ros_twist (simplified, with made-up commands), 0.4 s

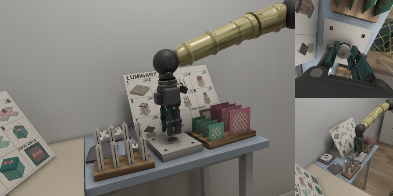R 651 64 80, 0 0 -100, -100 7 0, 35. Camera 30 365 335, 92 -33 -20, -36 -93 -10

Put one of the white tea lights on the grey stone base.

twist: {linear: {x: -0.001, y: 0.000, z: -0.032}, angular: {x: -0.02, y: 0.00, z: 0.00}}
gripper: {position: 0.031}
